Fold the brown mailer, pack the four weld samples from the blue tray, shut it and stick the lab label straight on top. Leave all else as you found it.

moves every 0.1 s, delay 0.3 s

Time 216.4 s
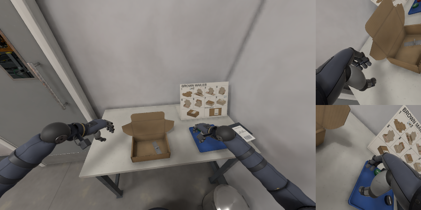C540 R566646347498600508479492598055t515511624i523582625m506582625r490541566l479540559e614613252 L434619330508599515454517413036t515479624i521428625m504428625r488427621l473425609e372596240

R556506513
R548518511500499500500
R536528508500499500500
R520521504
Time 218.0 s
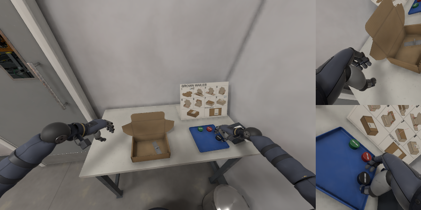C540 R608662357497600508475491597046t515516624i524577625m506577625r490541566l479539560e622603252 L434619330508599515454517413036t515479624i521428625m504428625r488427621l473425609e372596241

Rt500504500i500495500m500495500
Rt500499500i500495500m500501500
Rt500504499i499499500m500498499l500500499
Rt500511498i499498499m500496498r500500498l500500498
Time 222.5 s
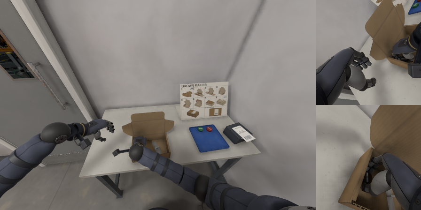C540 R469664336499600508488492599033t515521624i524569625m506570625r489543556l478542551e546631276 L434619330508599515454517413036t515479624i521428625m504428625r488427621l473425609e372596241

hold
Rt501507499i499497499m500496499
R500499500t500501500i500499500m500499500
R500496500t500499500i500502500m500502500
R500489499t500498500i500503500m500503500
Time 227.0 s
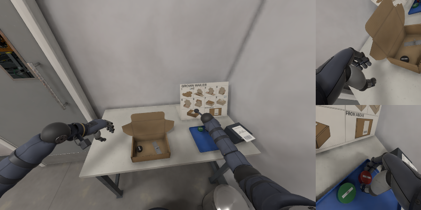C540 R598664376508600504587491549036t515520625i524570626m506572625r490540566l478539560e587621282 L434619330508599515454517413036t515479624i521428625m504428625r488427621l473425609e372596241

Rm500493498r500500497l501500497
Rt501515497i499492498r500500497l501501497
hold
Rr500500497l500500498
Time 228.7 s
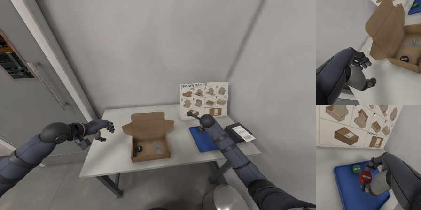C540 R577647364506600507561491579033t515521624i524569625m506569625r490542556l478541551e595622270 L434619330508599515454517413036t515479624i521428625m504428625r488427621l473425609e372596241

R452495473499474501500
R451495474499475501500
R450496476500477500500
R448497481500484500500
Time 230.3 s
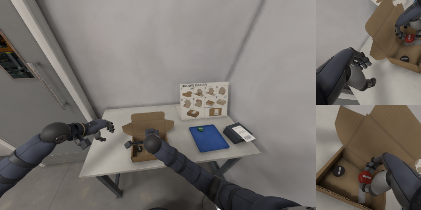C540 R487643335499600509488491599033t515521624i524569625m506569625r490542556l478541551e556632275 L434619330508599515454517413036t515479624i521428625m504428625r488427621l473425609e372596241

R502522500
R501509500
hold
R501500500
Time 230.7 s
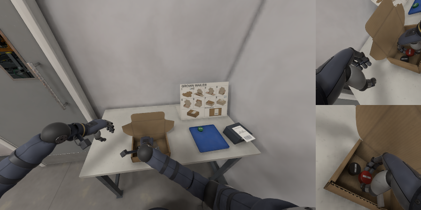C540 R479662334499600509488491599033t515521624i524569625m506569625r490542556l478541551e554633271 L434619330508599515454517413036t515479624i521428625m504428625r488427621l473425609e372596240

hold
hold
hold
Rt501508499i499496499m500497499
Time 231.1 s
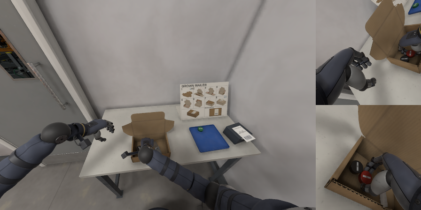C540 R479664334499600509488491599033t515521624i524569625m506569625r490542556l478541551e555634270 L434619330508599515454517413036t515479624i521428625m504428625r488427621l473425609e372596240

R500498500t499500500i500499500m500499500
R500496500t500499500i500502500m500502500
R500490500t500498500i500503500m500503500
R500472501t500497500i500504500m500504500
R503455503500501500500t500495500i500507500m500506500r500499502l500499501
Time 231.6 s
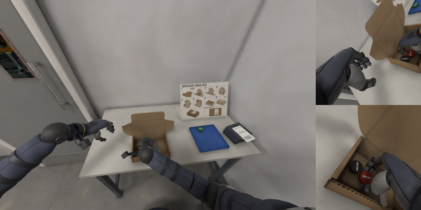C540 R479664334499600509488491599034t515520624i524569625m506570625r490542556l478541551e555634270 L434619330508599515454517413036t515479624i521428625m504428625r488427621l473425609e372596240

R517455504499506500500t500497500r501497503l500499504e499495513
R533466504499511500500t500499500r500499506l500499503e508497508
R546481504500515499500r500500504l501499505e518500499
R554494505500517499500m500501500r500499503l500500503
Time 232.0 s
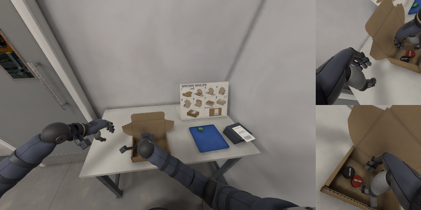C540 R480653335499600509489491599043t515516624i524574625m506574625r490542557l478541551e553633273 L434619330508599515454517413036t515479624i521428625m504428625r488427621l473425609e372596240

R557500505500519500500r500500502l500500503
R557501505500519500500r500500502l500500502
R557501505500519499500r500500502
R556501506499519499500r500500502e524499492
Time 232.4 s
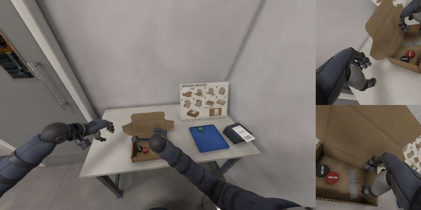C540 R498643336501600509509491599047t515515624i524578625m506577625r490540562l478540557e560632273 L434619330508599515454517413036t515479624i521428625m504428625r488427621l473425609e372596240

R555501509500519499500r500500502e523497495
R554501514500519499500l501499501e519497498
R551503522500519500500e512496503
R547504530500519500500e506495510
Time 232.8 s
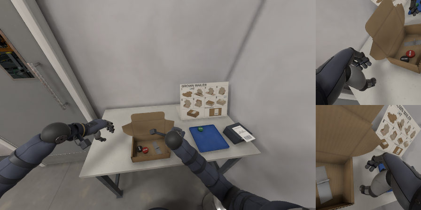C540 R526643339503600508540492591047t515515624i524578625m506578625r490540565l478540559e571633268 L434619330508599515454517413036t515479624i521428625m504428625r488427621l473425609e372596240

R545504534500519499500e503493515
R544505535500518499500
R544505535500518499500
R544504535500519500500
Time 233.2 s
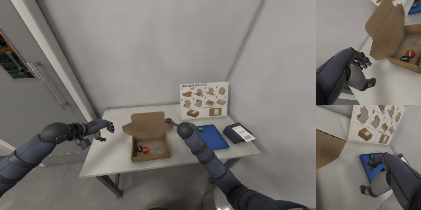C540 R548645350505600507564492576047t515515624i524578625m506578625r490540566l479539560e577631269 L434619330508599515454517413036t515479624i521428625m504428625r488427621l473425609e372596241

R544504535501519500500
R542507534501518499500
R535518529501514499500
R526527521501511499500e498491514
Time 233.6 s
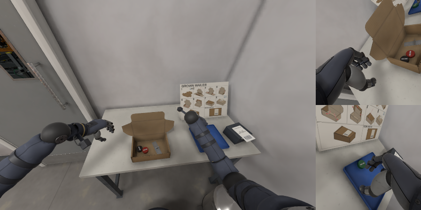C540 R567647365506600504583492555047t515515624i524578625m506578625r490540566l479539560e576627278 L434619330508599515454517413036t515479624i521428625m504428625r488427621l473425609e372596241

R514521511e499495508
hold
R499500500500500500500
hold
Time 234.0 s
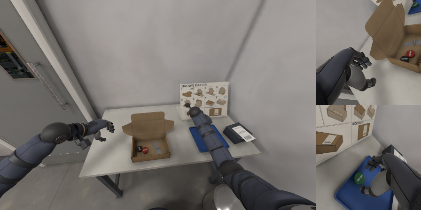C540 R580654375508600503592492539047t515515624i524578625m506578625r490540566l479539560e574622287 L434619330508599515454517413036t515479624i521428625m504428625r488427621l473425609e372596240

hold
R499511502t500505500i499496500m500496500
R499521503i499495500m500495500
R499521501t500505500i500495500m500495500
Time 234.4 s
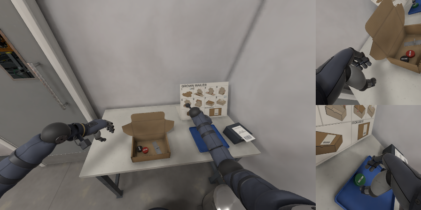C540 R581656376508600503592491537047t515515624i524578625m506578625r490540566l479539560e574622288 L434619330508599515454517413036t515479624i521428625m504428625r488427621l473425609e372596241

R500515500t500505500i500495500m500495500
R500508500t500504500i500495500m500495500
Rt500499500i500495500m499500500
Rt500502500i500499500m500499500
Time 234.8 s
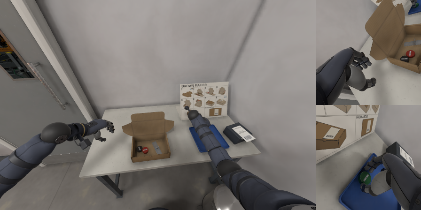C540 R581663377508600503592492537037t515520625i524573625m506573625r490540566l479539560e573622287 L434619330508599515454517413036t515479624i521428625m504428625r488427621l473425609e372596240

Rt501508499i500498500m500496499r500501499l500500499
R500501500t501514497i499497499m500494498r500500497l500500497
Rt501512497l501500497
Rt501512498i499495499m500493498r500500497l501501497
Rr500500497l501501497
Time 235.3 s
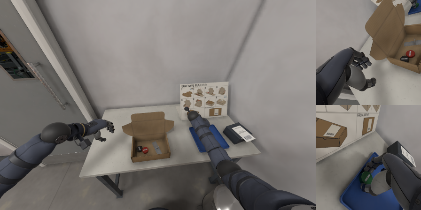C540 R581664377508600503592491537035t515521625i524570626m506572626r490540566l479539559e572623287 L434619330508599515454517413036t515479624i521428625m504428625r488427621l473425609e372596240

Ri500494499r500500497
Rt500512498r500500497l500500498
R500497500
R499478499500499500500i499495499r500501497l500500498
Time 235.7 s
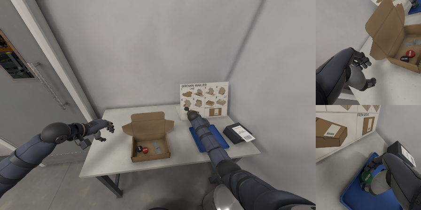C540 R581665377508600503592491537033t515523624i523569625m506572625r490540562l479540555e572623287 L434619330508599515454517413036t515479624i521428625m504428625r488427621l473425609e372596241

R496459497501497500500
R486460489501489500500l500501498
R477473480500480500500t501514497i499494499m500492498r500501499
R472486475499476500500t501516496l500501499e518510476
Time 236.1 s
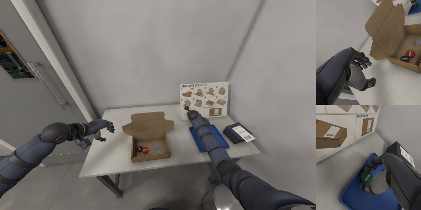C540 R581661377508600503592491538033t515522625i524569625m506572625r490540559l479540553e573622287 L434619330508599515454517413036t515479624i521428625m504428625r488427621l473425609e372596240

R470493475499475500500r499501499l500501499e518508476
R469496475499475500500i499493498m500491497r499501499e516507476
R469496475500475500500e516505477
R470496475500475501500
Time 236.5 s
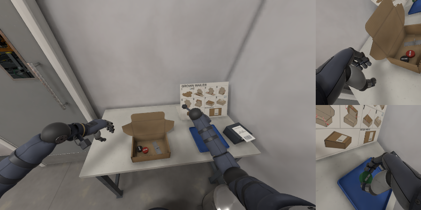C540 R572648370507600506580491559032t515523625i524569626m507571625r490541557l478541551e579625280 L434619330508599515454517413036t515479624i521428625m504428625r488427621l473425609e372596241

R470496475499475501500
R470496475499475500500
R470496476500475500500
R471496476500475501500
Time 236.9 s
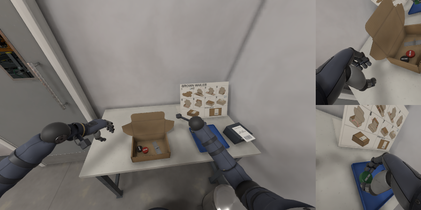C540 R559646359505600508552491585032t515523624i524569625m507571625r490542556l478542551e586627270 L434619330508599515454517413036t515479624i521428625m504428625r488427621l473425609e372596241

R469495476500476501500
R465495477500477500500
R459496479499480500500e499499503
R453498486499487501500e482505511
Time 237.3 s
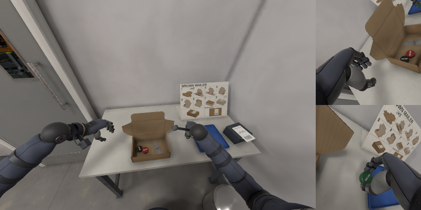C540 R546644348502600509517491598032t515523624i524569625m507571625r490542556l478542551e592627264 L434619330508599515454517413036t515479624i521428625m504428625r488427621l473425609e372596241

R448499493500494501500e466511515
R446500496
R446499496
R446500496
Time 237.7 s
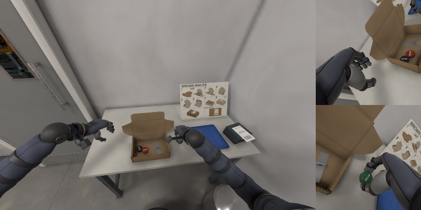C540 R528642340499600509489491599032t515523624i524569625m507571625r490542556l478542551e589627265 L434619330508599515454517413036t515479624i521428625m504428625r488427621l473425609e372596241

R448502497e458503514
R455514499e474497516
R465528501e485498509
R481541503e494502496
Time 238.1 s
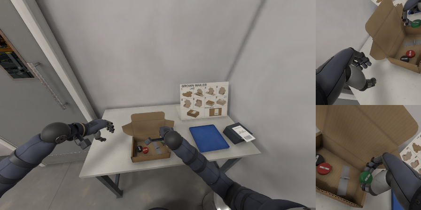C540 R504642338499600509488491599032t515523624i524569625m507571625r490542556l478542551e570632271 L434619330508599515454517413036t515479624i521428625m504428625r488427621l473425609e372596240

R495547503e502505489
R501537502
R502521501
R501509500
